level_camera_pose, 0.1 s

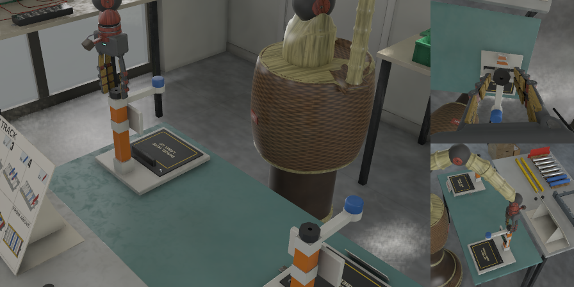R -290 733 1418, 0 100 0, -79 0 62, 58. Base. Camera 1050, 1 55 84, 100 -1 0
R428683604500600500421500562058 B500500500

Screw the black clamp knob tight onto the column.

R427678604500600500421500562096
